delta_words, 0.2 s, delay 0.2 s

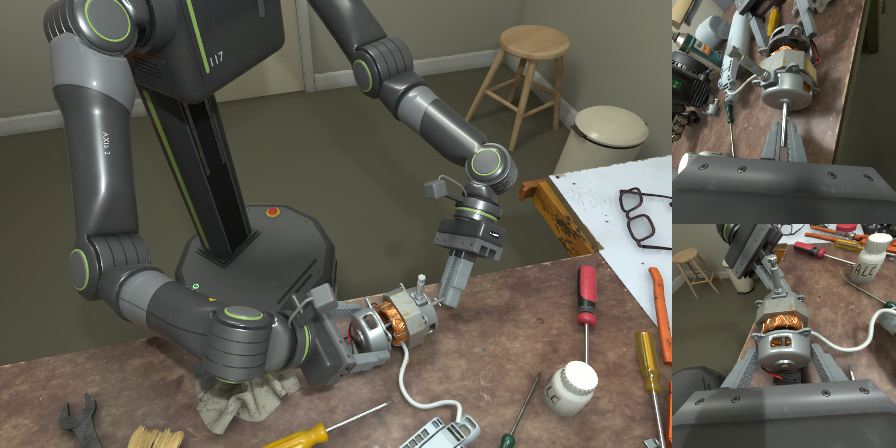R 15 573 318, 69 61 38, 45 5 -89, 72. L 145 583 381, -36 59 -73, -34 64 69, 8. Camera 620, -3 73 68, 100 5 0

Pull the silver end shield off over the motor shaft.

R left 8 near 4 tipaway 0 close 10 L right 6 up 1 away 2 tipaway 0 close 7
